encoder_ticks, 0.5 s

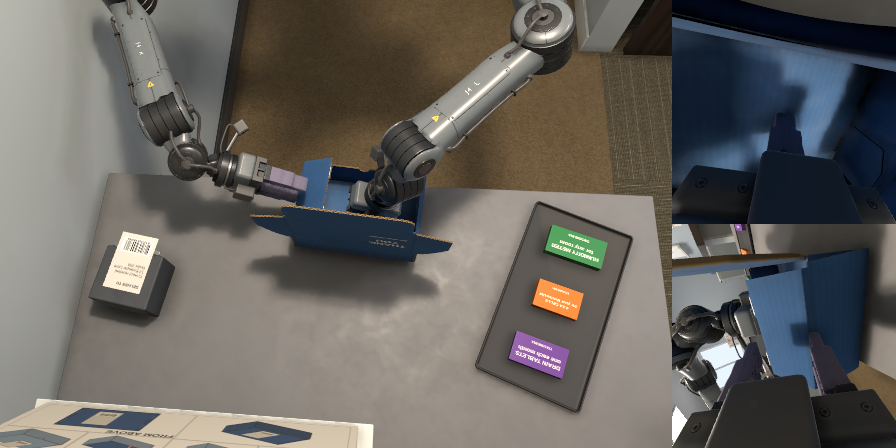R joints 83 42 -91 76 -35 47 145, 605 -88 913, -1 91 -41, -1 -41 -91, 56. L joints 93 16 -105 66 -60 22 146, 608 29 815, 1 -38 -93, 2 -93 38, 0. Torso joints 276. Base. Camera 1014 114 1903, -33 -11 -94, -16 99 -6
2997,2524,1008,2918,1651,2581,3702,56,3111,2227,858,2797,1361,2296,3715,0,276,0,0,2048

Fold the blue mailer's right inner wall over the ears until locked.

3142,2447,883,2929,1513,2470,3716,50,3103,2226,855,2797,1366,2288,3715,0,274,0,0,2048
